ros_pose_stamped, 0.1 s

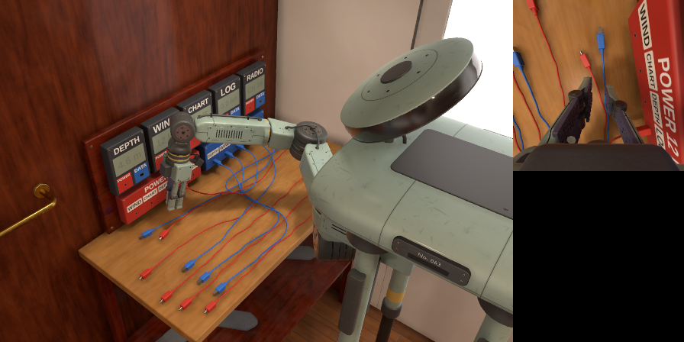R 753 50 889, 6 24 -97, 97 -24 0, 20. Base. Camera -122 740 1832, 50 -62 -61, -78 -63 0
pose: {position: {x: 0.7529, y: 0.0503, z: 0.8895}, orientation: {x: -0.782, y: -0.611, z: -0.097, w: 0.075}}
gripper: {position: 0.0201}
base: {forward: 0.0000, left: 0.0000, turn_left: 0.000}

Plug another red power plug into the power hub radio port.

pose: {position: {x: 0.7480, y: 0.0694, z: 0.8829}, orientation: {x: -0.700, y: -0.703, z: -0.086, w: 0.087}}
base: {forward: 0.0001, left: 0.0000, turn_left: 0.000}
